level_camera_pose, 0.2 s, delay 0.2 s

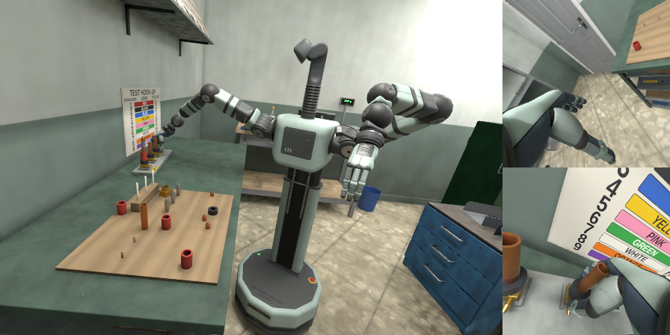R -499 389 1236, -11 96 -27, -93 0 38, 41, tips 13 12 104, 20 66 105, 5 65 105, -8 35 51. L 272 213 516, 0 100 0, 50 0 86, 81, tips 13 10 103, 18 -89 104, 3 -89 105, -11 -90 102. Base. Camera 455, 4 34 94, 99 -11 0
R375597559489596473407500538041t500500500i500500500m500500500r500500500 L568553379500600500550500586081t500500500i500500500m500500500r500500500 B500500500

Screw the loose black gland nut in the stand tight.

R375597559506596471402500481040t500501500r500499505
